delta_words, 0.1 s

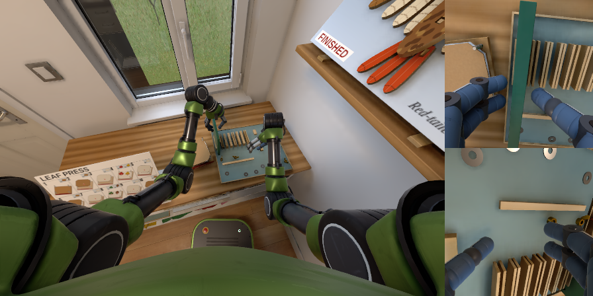R 181 716 429, -42 90 -12, -82 -43 -39, 53, tips 0 -36 146, 12 35 147, -12 35 147. L -36 627 513, 0 100 0, 98 0 20, 26, tips 0 22 145, 12 -21 147, -12 -21 147. Base. Head 1 59. Camera 1597, 0 85 52, 100 0 0

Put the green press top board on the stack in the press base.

R right 0t500500500i500500500m500500500 L right 0 tipaway 0 close 8t500496500i500505500m500505500 B500500500
